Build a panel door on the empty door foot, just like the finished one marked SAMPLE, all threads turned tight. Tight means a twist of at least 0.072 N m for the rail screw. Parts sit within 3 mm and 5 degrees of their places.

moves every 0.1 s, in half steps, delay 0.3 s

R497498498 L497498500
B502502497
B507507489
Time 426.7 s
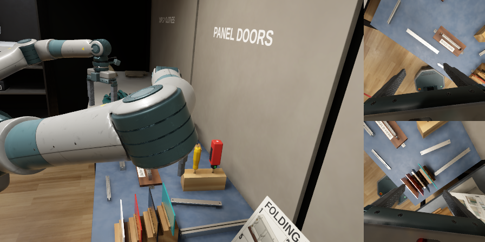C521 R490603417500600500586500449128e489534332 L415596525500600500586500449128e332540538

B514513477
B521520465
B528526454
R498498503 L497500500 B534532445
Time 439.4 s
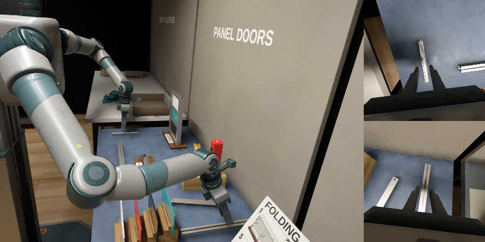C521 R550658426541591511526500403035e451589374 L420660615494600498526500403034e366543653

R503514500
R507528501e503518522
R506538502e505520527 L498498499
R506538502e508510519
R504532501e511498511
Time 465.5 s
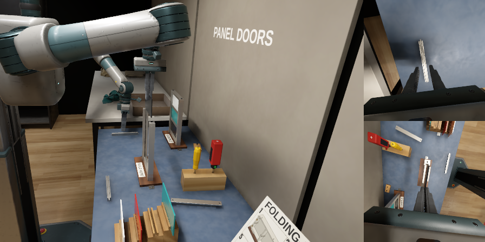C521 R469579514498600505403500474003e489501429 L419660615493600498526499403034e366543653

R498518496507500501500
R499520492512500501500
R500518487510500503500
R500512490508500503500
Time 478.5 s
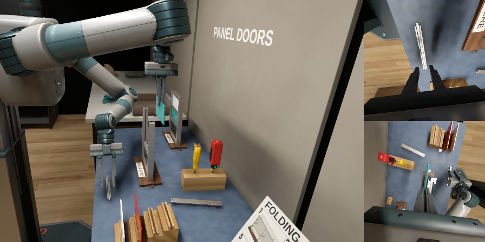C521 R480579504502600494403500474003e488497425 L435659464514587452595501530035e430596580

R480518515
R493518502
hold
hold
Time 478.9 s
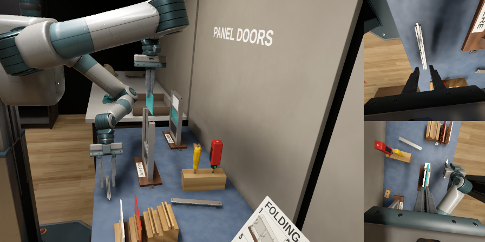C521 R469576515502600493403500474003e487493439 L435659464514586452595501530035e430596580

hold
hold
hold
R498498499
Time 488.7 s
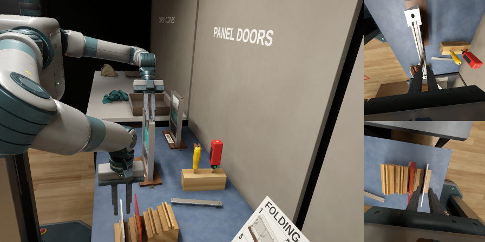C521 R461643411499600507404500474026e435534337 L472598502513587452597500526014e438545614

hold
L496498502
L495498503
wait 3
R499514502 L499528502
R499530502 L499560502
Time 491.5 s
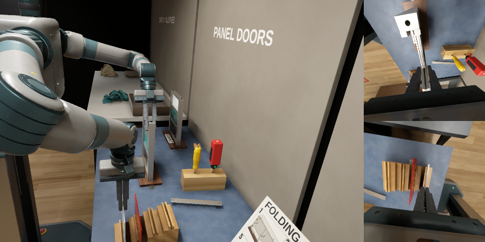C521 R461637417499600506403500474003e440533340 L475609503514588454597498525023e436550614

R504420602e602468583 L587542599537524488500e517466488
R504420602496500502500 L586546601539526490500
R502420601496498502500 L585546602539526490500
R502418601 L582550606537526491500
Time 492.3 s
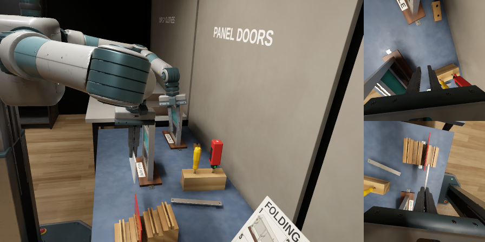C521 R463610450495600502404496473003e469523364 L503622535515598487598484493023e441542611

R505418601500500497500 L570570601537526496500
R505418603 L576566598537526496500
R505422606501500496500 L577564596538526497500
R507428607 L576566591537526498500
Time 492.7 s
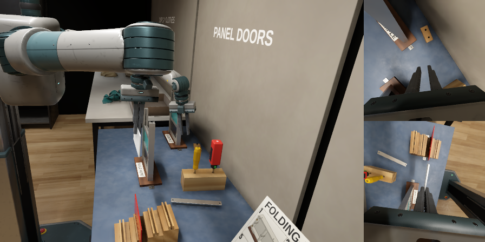C521 R464593469496600500404496474003e482510388 L517636556517598509595486472023e445544604

R509438611501500496500e521454613 L570570583536524500500
R511446615e516460612 L557572570533520500500
R512458621501500496500e513470620 L537562547524514499500
R510468620e510484617 L519546525514508498500
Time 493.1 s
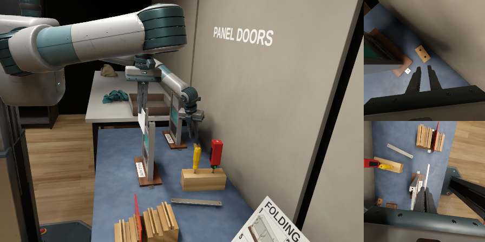C521 R465582486498600500404498474003e486502402 L529646571519595525590493457023e449548597

R508484603e506496602 L505524509
R507500579e505504575 L499510502
R503516545501500498500
R501522518
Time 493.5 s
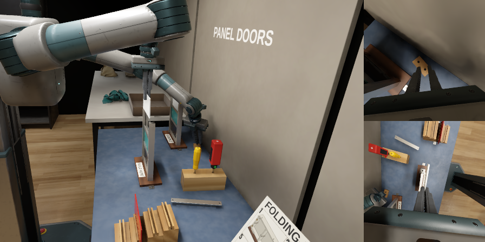C521 R468575507499600500404499474003e488496423 L536657579521591536586500449023e452556586

R499518502
hold
hold
hold
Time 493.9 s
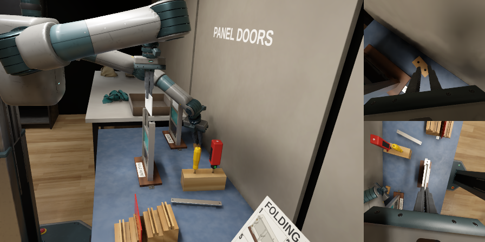C521 R468577515500600500404500474003e488497434 L536658579522591536586500449023e452557585

R497498500
hold
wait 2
R497498498 L498496496
hold
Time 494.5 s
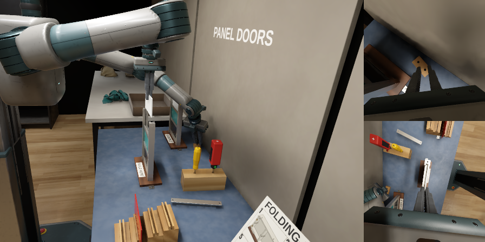C521 R468578515500600500404500474003e489497434 L536658579522591536586500449023e452557585

hold
hold
R498508499
R500518500
R499520502
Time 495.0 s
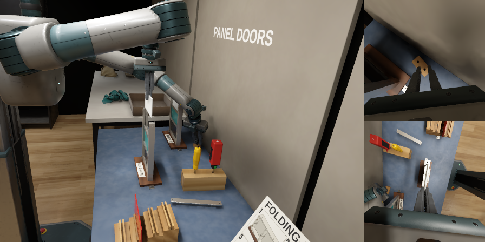C521 R468578515500600500404500474003e489497434 L536658579522591536586500449023e452557584

R498518503501500498500
R498516503506500499500
R497520498507500501500
R499520492510500503500
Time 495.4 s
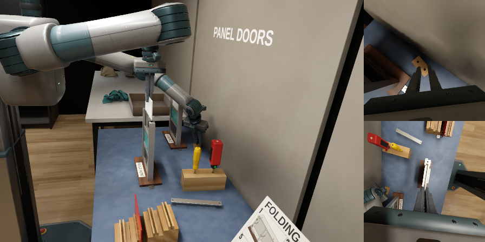C521 R469581515500600500404500474003e489499434 L536658579522591536586500449023e452557584

R500518490510500503500
hold
R498504496
hold
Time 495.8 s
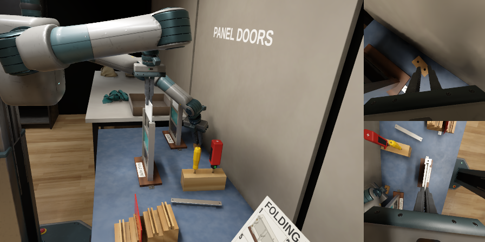C521 R469585515499600505404500474003e490502432 L536658579522591536586500449023e452557584

hold
hold
R498524499
R500550500
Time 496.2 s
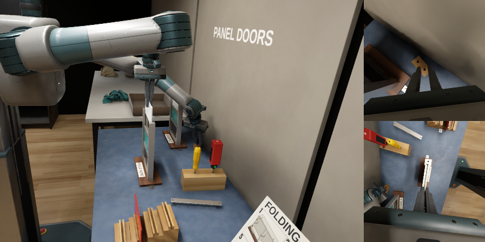C521 R469586514498600507404500474003e490504429 L536658579522591536586500449023e452557584

R497574500
R499578502
R497566500e506542505
R497546500502500501523
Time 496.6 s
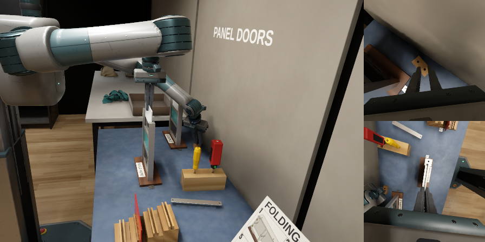C521 R469591514498600507404500474003e491507429 L536658579522591536586500449023e452557584

R498522499
hold
hold
R497494498
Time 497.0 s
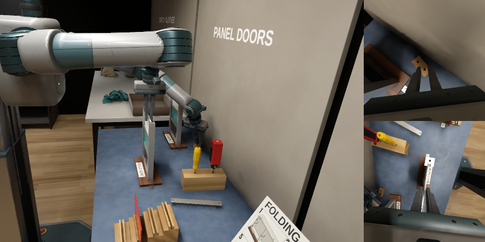C521 R469603515498600507404500474026e492515431 L536658579522591536586500449023e452557585

R497474500
R497450500500500500518
R500438500
R507442495498498499500
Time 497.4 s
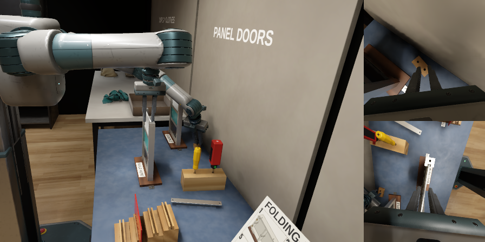C521 R469602514497600507404499474026e492515430 L536658579522591536586500449023e452557585

R530458481500488497500
R557474466500478497500
R582492450498468496500
R595506437497462495500e495510438
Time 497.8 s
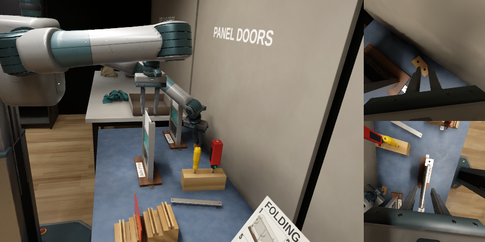C521 R471592514498600507404500472044e491509428 L536658579522591536586500449023e452557585

R598520430497458495500
R597534426495458493500
R582552425495458493500
R569570425495458493500
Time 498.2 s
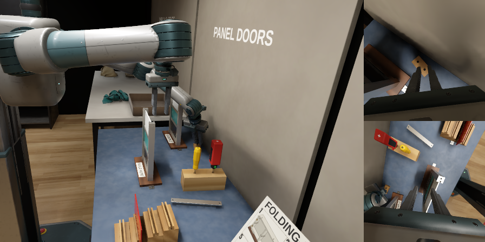C521 R487593504499600505413502451044e490510417 L536658579522591536586500449023e452557585

R551586426495456493500
R541594428497456495500e492548455
R530600429495456496500e493552464
R525602433497458498500e491552463
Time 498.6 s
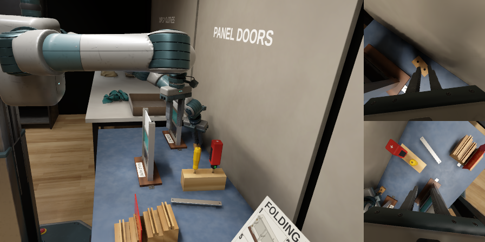C521 R501604491501600503428503430044e489518406 L536658579522591536586500449023e452557585

R521602435497458500500
R522604433497458500500
R529602434499458502500
R532600434500458500500
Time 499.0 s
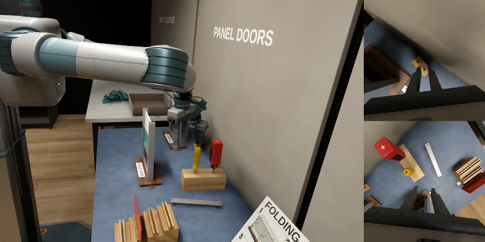C521 R506623478501600501449502414044e488527399 L536658579522591536586500449023e452557585

R538598433500458500500
R538596436498458499500
R540592443497460500500
R533584455497464500500
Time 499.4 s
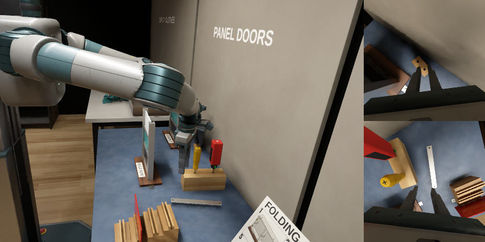C521 R511639468500600501470501405044e486535395 L536658578522591536586500449023e452557585

R522566472498474499500
R508546486e502524517
R502522497500494497500
R497508500
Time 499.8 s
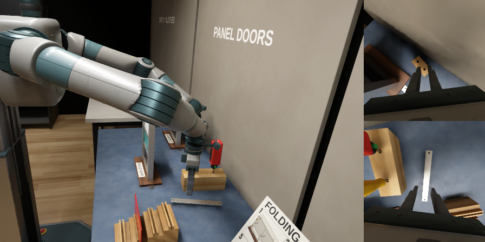C521 R518656458499600500494500400044e484544393 L536658578522591536586500449023e452557585

hold
hold
hold
hold
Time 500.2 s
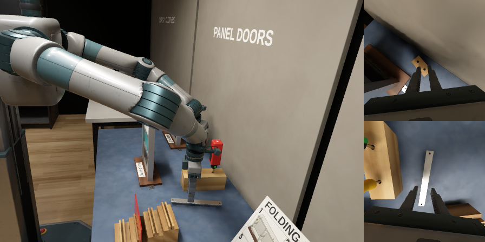C521 R519660457500600500498500400044e484546394 L536658579522591536586500449023e452557584

hold
R498496503
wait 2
R499516502
R499534502
R499544502
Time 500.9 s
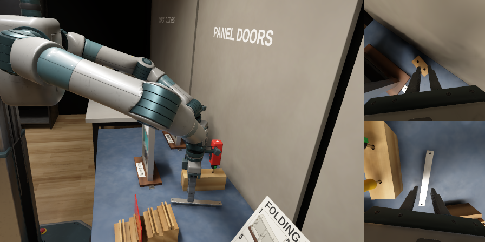C521 R519660457500600500498500400044e484546395 L536658578522591536586500449023e452557584

R499536502
R497522500
R497508500
hold
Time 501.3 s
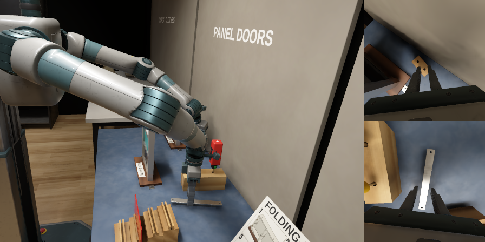C521 R519666458500600500498500400044e484549396 L536658578522591536586500449023e452557584

R498498499500500500460
R497498500500500500460
R499498502500502500461
hold
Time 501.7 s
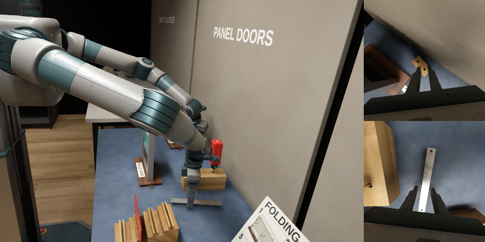C521 R519668458500600500498500400039e484551397 L536658578522591536586500449023e452557585

R497494500
R496474502500502500500
R493448505500506500500
R484418520501518498500
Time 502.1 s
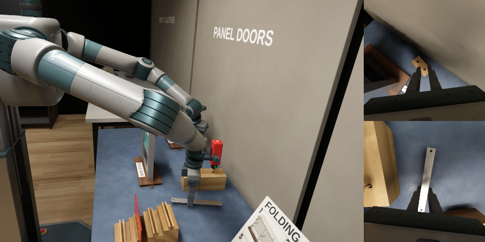C521 R519668458500600500497500400023e484551397 L536658579522591536586500449023e452557584

R472402536501530498500
R461392553501538498500
R453392563502540497500
R451392568504542498500e514448518
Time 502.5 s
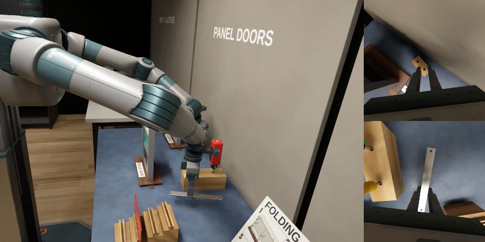C521 R517657460501600500488501401023e484545394 L536658578522591536586500449023e452557584

R451394571505542497500
R455394574504542498500 L497498500
R453398575504542498500
R455398579503542500500
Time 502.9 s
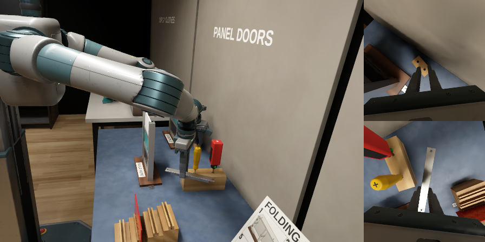C521 R509638472503600502463503407023e486535395 L536658579522591536586500449023e452557584

R455400579502544501500
R456400582500544500500
R451404581497542500500e518446578
R447406580496542502500e515444591
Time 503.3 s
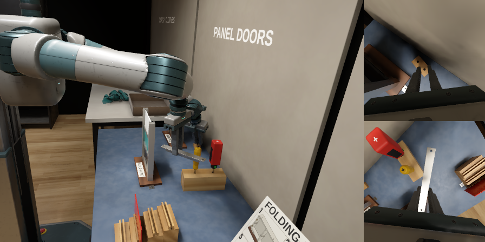C521 R501620485505600503440505420023e489527403 L536658578522591536586500449023e452557584

R441410581495542503500e512446591
R431416578495544503500e507448595
R421422575493542502500
R409434571493542502500
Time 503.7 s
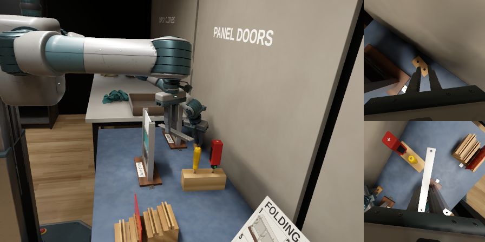C521 R492603500504600500421503439023e491517417 L536658579522591536586500449023e452557584

R404444564494542501500
R411464552496536499500
R428484537498528499500
R453506521500516500500
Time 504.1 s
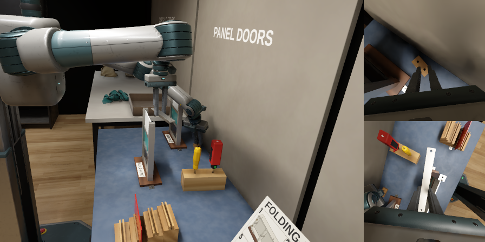C521 R478591512502600495408500461023e491508434 L536658579522591536586500449023e452557584

R478518508500508500500
R493518499
hold
hold
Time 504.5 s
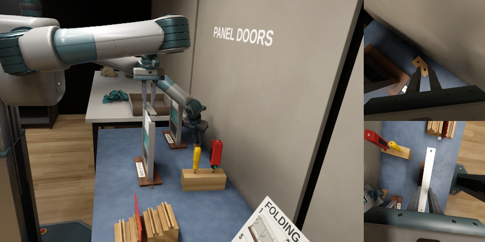C521 R468591518502600493404500473023e490507442 L536658579522591536586500449023e452557584

R497498500500500500500
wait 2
R497502508
R495506516502500501500
R495510516
